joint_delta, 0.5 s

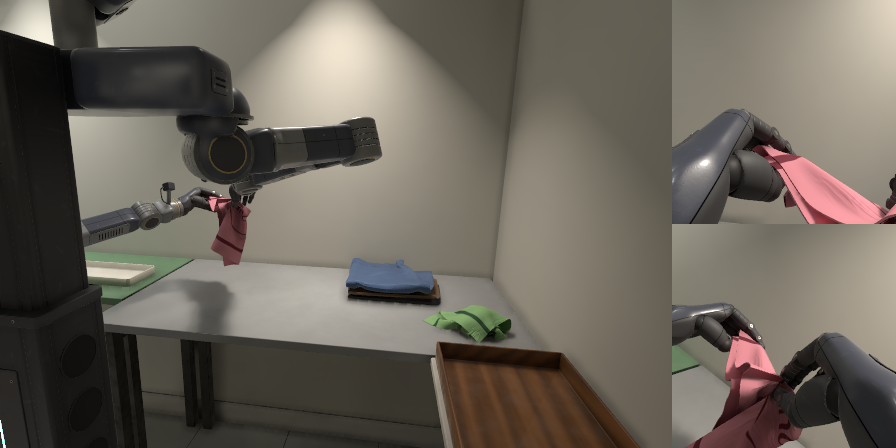R joints 46 93 -108 118 0 -43 107, 525 -45 1078, 48 35 -80, 78 25 58, 0, tips 14 46 121, 18 60 125, 5 59 126, -13 53 121, -28 55 110. L joints 48 33 -76 92 -4 -6 89, 608 39 1064, 51 -81 -29, -79 -31 -53, 0, tips 19 -48 120, 22 -60 126, 4 -48 122, -13 -49 122, -27 -51 110. Torso joints 622. Base. Camera -549 -515 1259, 97 14 -21, 15 -99 2

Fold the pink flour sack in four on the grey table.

R519459495529418472496500t505526486i502478491m500488494r500500500l500500500 L531593457525518550495500t501477487i498524490m501504498r500500500l500499500 B500500500
